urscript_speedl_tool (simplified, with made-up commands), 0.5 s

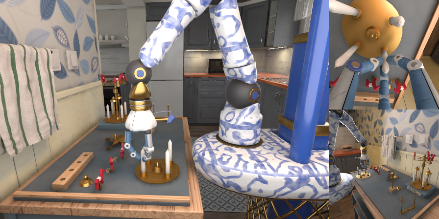R -70 287 549, 1 100 -2, -43 -1 -90, 6, tips 0 -9 145, 12 7 145, -9 5 145. Camera 1191, 0 25 97, 100 1 0

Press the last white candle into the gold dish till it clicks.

speedl(in_tool([0.001, 0.000, -0.026, 0.00, 0.00, 0.00]), a=5)
rq_move(255)
set_thumb([0.000, 0.000, 0.000])
set_index([0.000, 0.000, 0.000])
set_middle([0.000, 0.000, 0.000])
